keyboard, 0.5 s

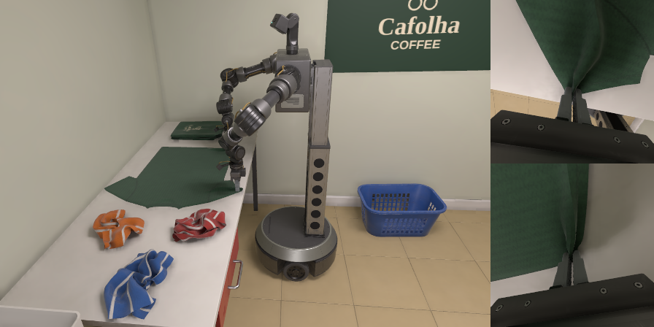R -135 908 1947, 0 100 1, 12 0 99, 5. L -78 904 1473, 0 100 0, 11 0 99, 5. Base. Camera 1723, -2 46 89, 100 4 0

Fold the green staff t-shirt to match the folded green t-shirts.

R> a14 r23 w1 x5 L> a30 r50 w4 z2
